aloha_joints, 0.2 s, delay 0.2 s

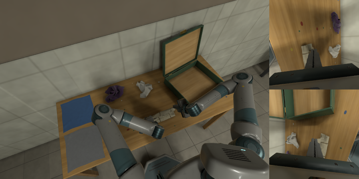R joints 87 48 -113 144 36 -84 14, 500 -211 129, 53 0 -85, -85 0 -53, 2. L joints 89 14 -120 138 38 -95 41, 484 49 114, 60 0 -80, 80 0 60, 2. Torso joints 751. Base. Camera 139 231 1168, 52 -16 -84, -36 -93 -4
[1.558, 0.248, -2.089, 2.400, 0.661, -1.658, 0.717, 0.02, 1.517, 0.830, -1.973, 2.509, 0.628, -1.468, 0.250, 0.01, 0.751, 0.000, 0.000, 0.000]

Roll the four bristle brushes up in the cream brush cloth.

[1.500, 0.239, -2.145, 2.354, 0.581, -1.641, 0.725, 0.02, 1.446, 0.819, -2.006, 2.467, 0.534, -1.448, 0.260, 0.02, 0.784, 0.000, 0.000, 0.000]
